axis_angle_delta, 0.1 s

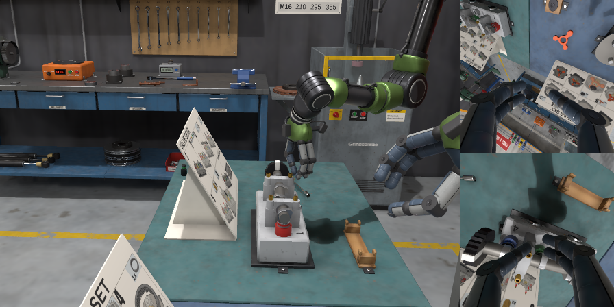R 466 -7 164, -4 8 -100, -47 88 9, 18, tips 0 -18 145, 12 17 147, -12 17 146. L 409 574 356, 62 -33 -72, -1 91 -42, 36, tips 0 27 145, 12 -26 146, -12 -26 146. Base. Camera 602 1117 585, 4 -95 -32, -100 -5 1

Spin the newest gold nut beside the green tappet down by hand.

right position: 1.3 -1.0 0.0; rotation: 0.00 0.00 1.00 22.8; gripper: 1.5; thumb: 0.0 0.1 0.0; index: 0.0 0.0 0.0; middle: 0.0 0.0 0.0
left position: 0.0 0.0 0.0; rotation: 0.99 0.10 -0.04 0.1; gripper: 3.6; thumb: 0.0 0.0 0.0; index: 0.0 0.0 0.0; middle: 0.0 0.0 0.0
base: 0.0 0.0 0.0
